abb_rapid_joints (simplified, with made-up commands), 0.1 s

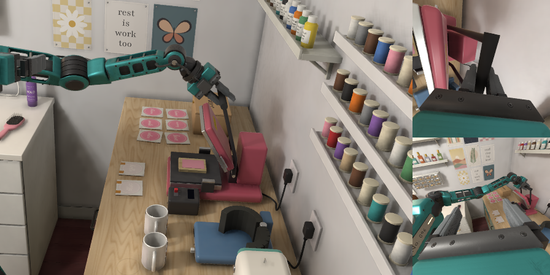R joints 60 28 -9 124 -73 79 -4, 334 -58 530, 5 98 -20, 100 -4 6, 94. L joints 73 27 -28 41 -146 54 93, 767 409 303, 80 10 -59, 58 7 81, 26. Torso joints 160. Camera 727 -907 869, -1 88 -47, 99 7 11
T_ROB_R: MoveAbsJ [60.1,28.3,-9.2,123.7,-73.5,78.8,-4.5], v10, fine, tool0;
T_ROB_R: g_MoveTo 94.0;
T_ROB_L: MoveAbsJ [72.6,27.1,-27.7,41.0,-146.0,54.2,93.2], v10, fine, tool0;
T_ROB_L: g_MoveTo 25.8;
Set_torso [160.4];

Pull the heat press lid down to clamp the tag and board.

T_ROB_L: MoveAbsJ [71.9,27.6,-27.7,42.4,-146.1,54.6,93.7], v60, fine, tool0;
T_ROB_L: g_MoveTo 0.3;
